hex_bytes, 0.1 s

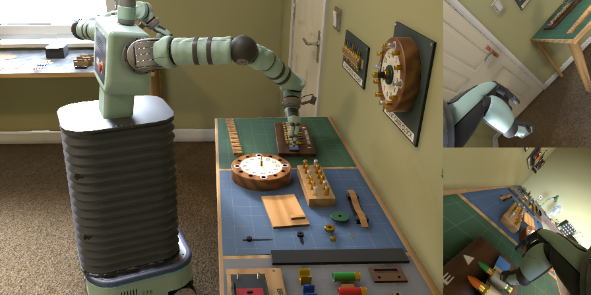R 248 699 1548, -1 99 -11, -12 -11 -99, 30, tips 13 11 104, 12 69 105, 6 37 62. L -263 550 2265, 0 100 1, -100 0 -3, 26, tips 13 -12 104, 13 -66 105, 5 -36 62. Base. Camera 753, 0 42 91, 100 1 0

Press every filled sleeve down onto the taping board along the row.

8008008008008008009EF800800800800800800800800800800800800800800800AB2800800800800800800800800800800800800
